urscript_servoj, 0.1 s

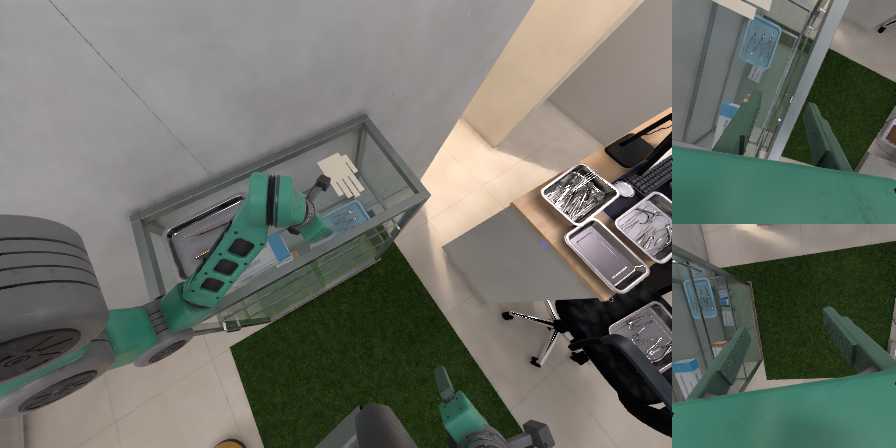R joints 0 -42 38 128 132 132 -48, 334 -236 1089, 34 0 -94, 0 -100 -1, 98. L joints 0 -38 34 130 130 134 -49, 335 235 1091, 34 0 -94, 0 -100 0, 55. Torso joints 438. Base. Camera 234 44 1635, 22 29 -93, 79 -61 0
servoj([0.0050, -0.7280, 0.6598, 2.2381, 2.3100, 2.2956, -0.8362]) # right
rq_move(15) # right
servoj([-0.0024, -0.6677, 0.5868, 2.2743, 2.2749, 2.3345, -0.8632]) # left
rq_move(121) # left
set_torso([0.438])
set_base([0.000, 0.000, 0.0000])

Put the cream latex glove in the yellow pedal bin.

servoj([0.0053, -0.7310, 0.6587, 2.2411, 2.3105, 2.2949, -0.8361]) # right
servoj([-0.0028, -0.6706, 0.5856, 2.2773, 2.2753, 2.3337, -0.8624]) # left
set_base([0.030, 0.006, 0.0005])
